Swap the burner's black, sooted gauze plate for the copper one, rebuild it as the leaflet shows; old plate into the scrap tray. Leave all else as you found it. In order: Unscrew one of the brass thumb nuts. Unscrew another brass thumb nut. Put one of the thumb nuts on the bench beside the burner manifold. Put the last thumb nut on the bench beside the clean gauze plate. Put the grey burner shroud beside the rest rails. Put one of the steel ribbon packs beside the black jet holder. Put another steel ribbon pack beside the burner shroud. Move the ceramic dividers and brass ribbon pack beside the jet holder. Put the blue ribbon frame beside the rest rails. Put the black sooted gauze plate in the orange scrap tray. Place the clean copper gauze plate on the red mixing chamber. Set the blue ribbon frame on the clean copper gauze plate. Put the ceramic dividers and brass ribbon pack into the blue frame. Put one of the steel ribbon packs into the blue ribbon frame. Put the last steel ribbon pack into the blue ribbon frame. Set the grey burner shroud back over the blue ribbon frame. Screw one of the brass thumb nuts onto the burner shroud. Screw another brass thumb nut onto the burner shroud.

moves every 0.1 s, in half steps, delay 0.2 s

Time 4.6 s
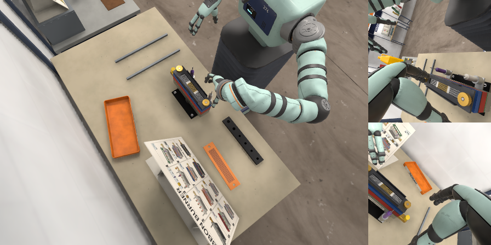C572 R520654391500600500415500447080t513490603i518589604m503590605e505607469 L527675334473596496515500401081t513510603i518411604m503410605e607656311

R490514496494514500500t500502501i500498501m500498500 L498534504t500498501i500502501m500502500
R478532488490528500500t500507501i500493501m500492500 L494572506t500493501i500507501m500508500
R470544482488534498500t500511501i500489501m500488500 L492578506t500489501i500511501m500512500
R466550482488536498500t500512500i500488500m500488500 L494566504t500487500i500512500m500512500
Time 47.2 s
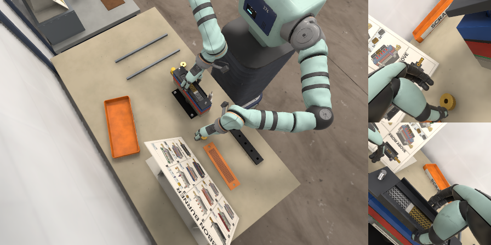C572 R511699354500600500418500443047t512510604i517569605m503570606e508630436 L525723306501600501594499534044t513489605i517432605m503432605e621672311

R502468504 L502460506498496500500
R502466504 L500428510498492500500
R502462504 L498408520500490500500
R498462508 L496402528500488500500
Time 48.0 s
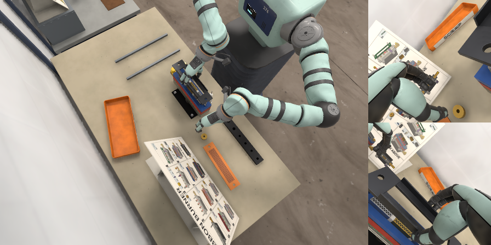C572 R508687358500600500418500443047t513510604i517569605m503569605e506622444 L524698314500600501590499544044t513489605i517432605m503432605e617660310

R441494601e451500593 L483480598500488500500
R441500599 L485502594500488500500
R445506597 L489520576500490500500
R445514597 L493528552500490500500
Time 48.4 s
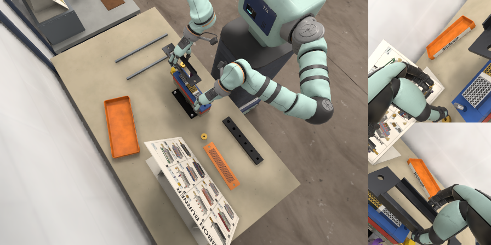C572 R495685379500600499418499443047t512510604i517569605m503569605e496620465 L520691333500600500585500552044t513489605i517432605m503432605e605656312

R445520595 L498518528
R447528593
R449538589
R451548587
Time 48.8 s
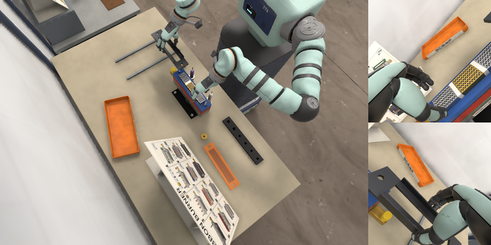C572 R483690399500600499418499443047t512510604i517569605m503569605e491624486 L519696342500600499582500557044t513489605i517432605m503432605e600658313

R455560580
R461572568
R469584554
R480590540
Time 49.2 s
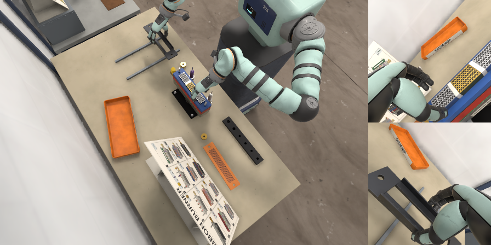C572 R472703417500600500418500443047t512510604i517569605m503569605e489632502 L519696343500600500582500557044t513489605i517432605m503432605e600658313

R490582526
R498566512
R502536504
hold
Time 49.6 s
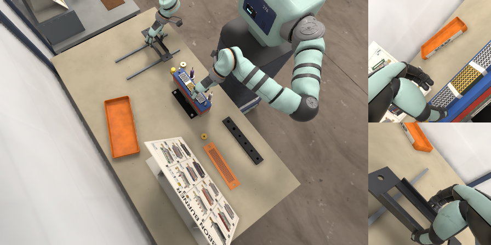C572 R467722425500600500418500443047t512510604i517569605m503569605e486643503 L519696342500600500582500557044t513489605i517432605m503432605e600658313

hold
Rt500521497i500488499
hold
hold
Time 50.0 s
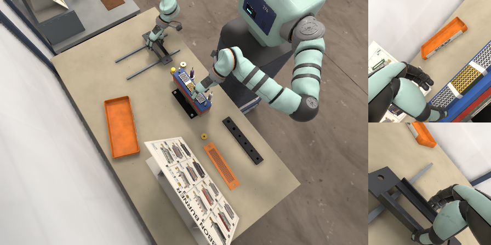C572 R468726425500600500418500443047t512510604i517569605m503569605e486644503 L519696342500600500582500557044t513489605i517432605m503432605e600658313

L502498500
hold
R504492500
hold
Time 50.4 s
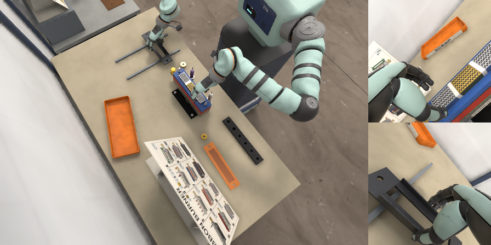C572 R467726425500600500418500443047t512510605i518569606m503570605e486644503 L519696342500600500582500557044t513489605i517432605m503432605e600658313

R502494500
hold
R502500500 L504506500
R504510500 L504522498500498500500
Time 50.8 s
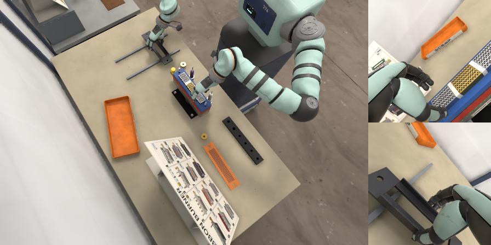C572 R468726425500600500418500443047t512510605i518569606m503570605e486644503 L519696342500600500582500557044t513489605i517432605m503432605e600658313

R504514500 L504530498
R502508500500500500500 L502524500
R504502500 L502514500
hold
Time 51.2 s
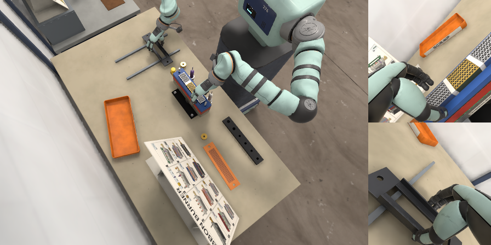C572 R468729424500600500418500443047t512510605i518569606m503570605e485646502 L519702342500600500582500557044t513489605i517432605m503432605e600661313

L504498502
R502498502t501515498i500490499m500494499 Lt500497500i500503500m500503500
Rt500505500i500497500m500498500 Lt500491500i500508500m500509500
Rt500499500i500501500m500501500 Lt500494500i500507500m500506500
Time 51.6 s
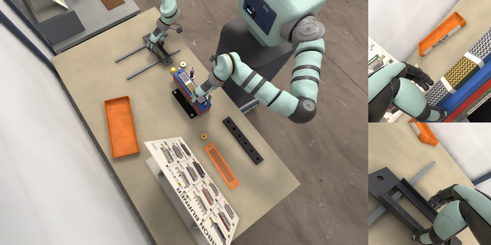C572 R468729424500600500418500443047t511510605i518570606m503570605e485646502 L519703342500600500582500557043t513489605i517433605m503433605e600662313

Rt500499500i500501500m500501500 Lt500494499i500503499m500502499
Rt500499500i500502500m500502500 Lt500499500i500501500m500502500
Rt500498500i500502500m500502500 Lt500496500i500504500m500505500
Rt500493500i500506500m500506500 Li500503500m500504500
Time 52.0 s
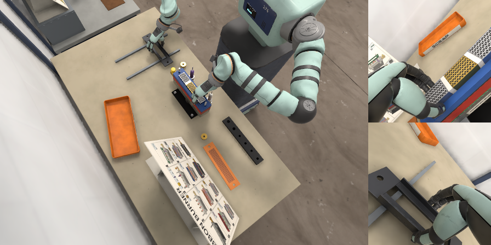C572 R468729424500600500418500443051t512508605i518572606m503572605e485646502 L519703342500600500582500557030t513482604i517439605m503439605e600662313

R502498500t501491500i500507500m500507500 Lt500496500i500504500m500504500
Rt501493500i500505500m500505500 Lt500495499m500502500
Rt501497500 Lt501487497i500506499m500504499
Lt501481494i500511497m500506497
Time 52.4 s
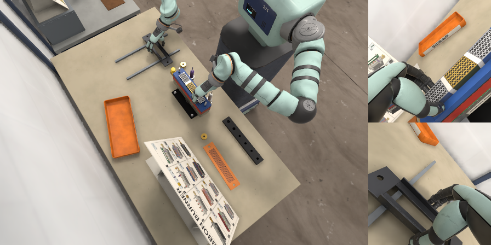C572 R468729424500600500418500443065t512500605i518578606m503579605e485646502 L519703342500600500582500557026t513480605i517442605m503442606e600662313

hold
R502494502 Lt501481494i500512496m501508497
R502484502
R504470498t500501500i500499500m501497500e504476496
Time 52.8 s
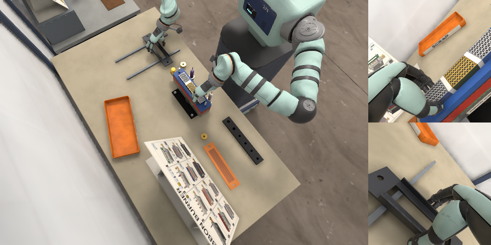C572 R468729424500600500418500443066t513500605i518579606m503579605e485646502 L519703342500600500582500557024t513479604i518442605m503442605e600662313

R514452480t500507500i500493500m501492500e502470484 L502492502m500508498
R526438460t500510500i500490500m500489500e502468470 L502486502
R535434444t500510500i500491500m500495500e503466454 L502478500
R539432434t500503500i500497500m500496500 L502470500
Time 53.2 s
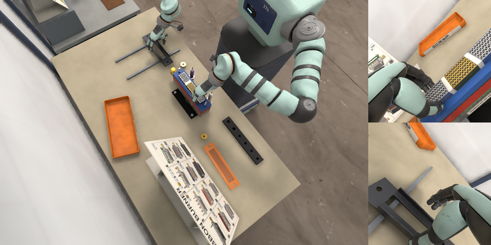C572 R471720420500600500418500443054t513505605i518572606m504572605e486640499 L519702342500600500582500557024t513479604i518443605m504442605e600661313

R545438430t500502500i500498500 L502466500
R545434428 L502458500500500502500
R547440429t500508499i500494499m500496499 L504462502
R547442427t500500499i500499500m500499500 L504460502
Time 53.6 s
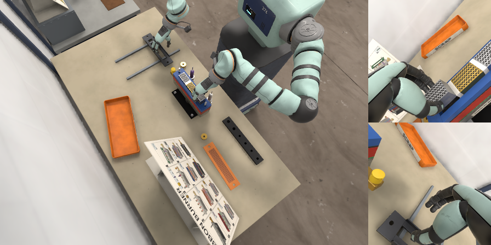C572 R479706405500600500418500443046t513510605i518568606m504568606e487632486 L519696342500600500582500557024t513479604i518443605m504442605e600658313

R547446425t500499500i500501500 L506442496
R547448423t500498500 L512426486
R547454423t500499500m500501500 L532438466
R551462421 L551462445
